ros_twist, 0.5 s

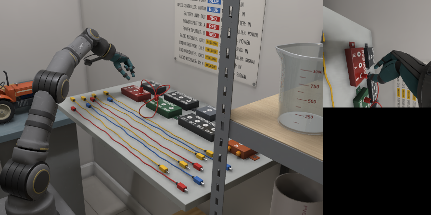R 561 252 92, 27 -48 -83, 92 39 7, 10, tips 12 24 104, 13 56 105, 5 36 59. Base. Camera -134 -864 511, 56 73 -39, 80 -61 0

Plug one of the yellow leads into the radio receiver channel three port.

twist: {linear: {x: -0.047, y: 0.070, z: 0.005}, angular: {x: 0.99, y: 0.24, z: -0.21}}
gripper: {position: 0.009}
thumb: {thumb_x: 0.000, thumb_y: 0.000, thumb_z: 0.000}
index: {index_x: 0.000, index_y: 0.000, index_z: 0.000}
middle: {middle_x: 0.000, middle_y: 0.000, middle_z: 0.002}
cmd_vel: {linear: {x: 0.000, y: 0.000}, angular: {z: 0.000}}
